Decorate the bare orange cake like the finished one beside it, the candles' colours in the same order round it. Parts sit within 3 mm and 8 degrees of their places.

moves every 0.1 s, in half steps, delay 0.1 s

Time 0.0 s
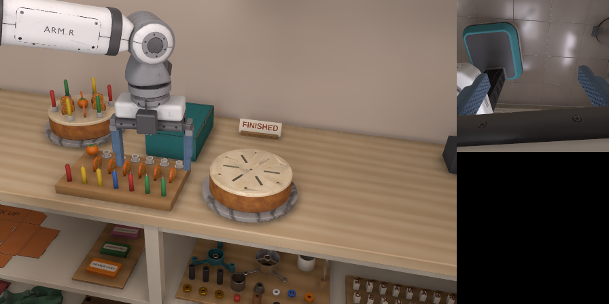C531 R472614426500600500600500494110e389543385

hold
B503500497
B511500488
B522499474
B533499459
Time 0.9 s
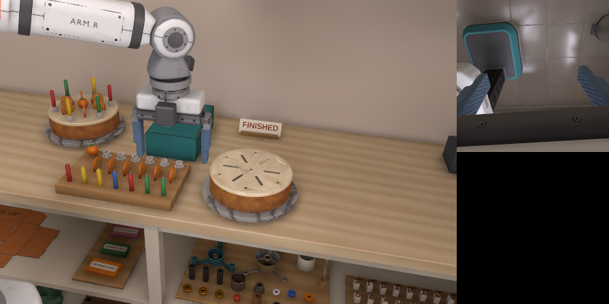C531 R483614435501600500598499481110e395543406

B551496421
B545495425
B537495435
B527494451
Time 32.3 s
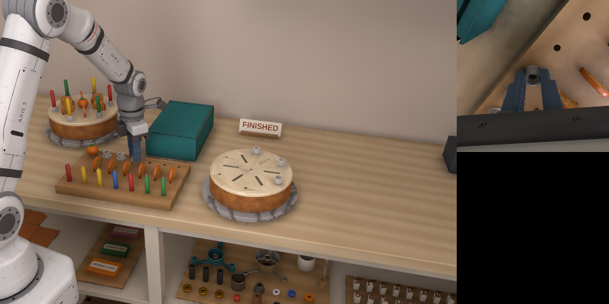C531 R441679536500600500555500416018e413558473

R501458498
R508434496
R517420490
R545424474
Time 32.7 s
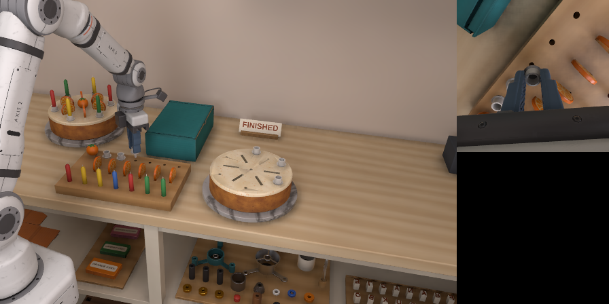C531 R442667535500600500555500416018e411554466

R571436456
R590452443
R597462440
R600472437
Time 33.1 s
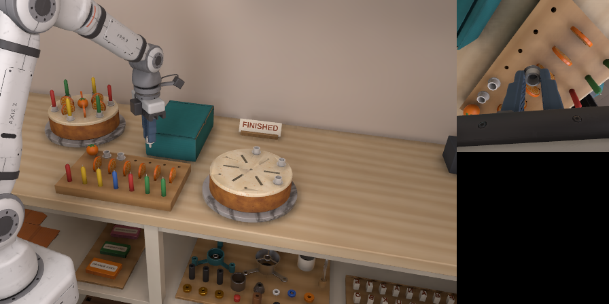C531 R459656525499600500555501416018e414551458

R601476436
R601480436
R600484437
R601488438
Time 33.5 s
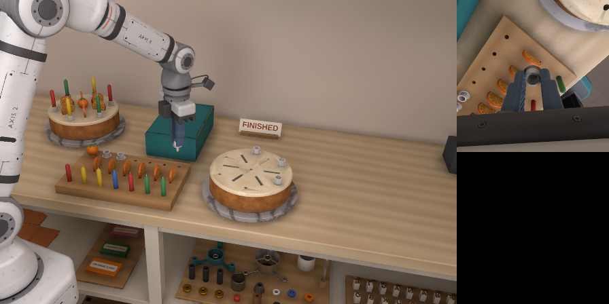C531 R479652512499600500555500416018e421552453

R602490437
R604492435
R601496436
R600500437
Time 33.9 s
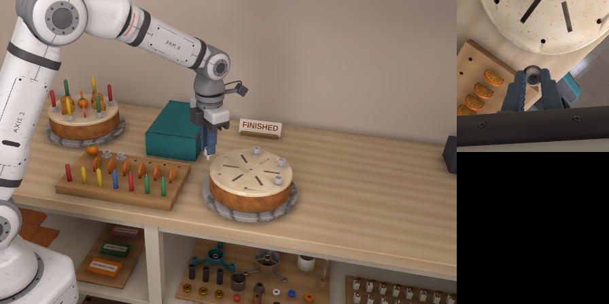C531 R500650499500600500555500416018e430554450

R597504438
R585510446
R566514459
R537522478
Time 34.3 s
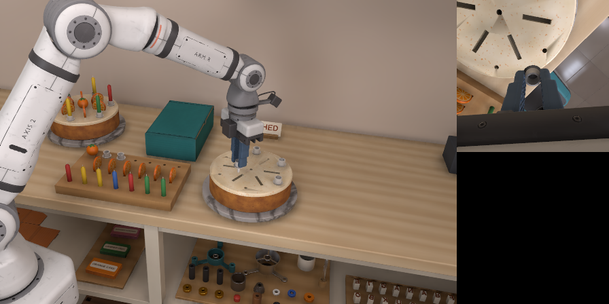C531 R517652488500600500555500416018e440559448

R514524491
R501516498
hold
R497500500
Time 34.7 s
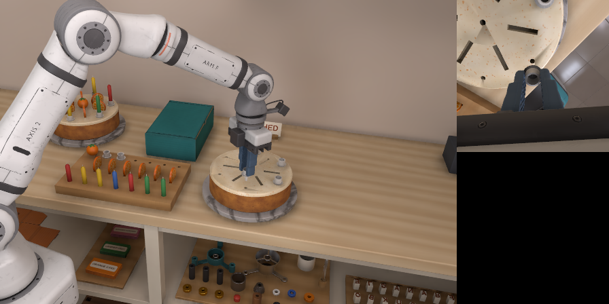C531 R519656486500600500555500416018e442560449

hold
hold
R502514501
R503528502
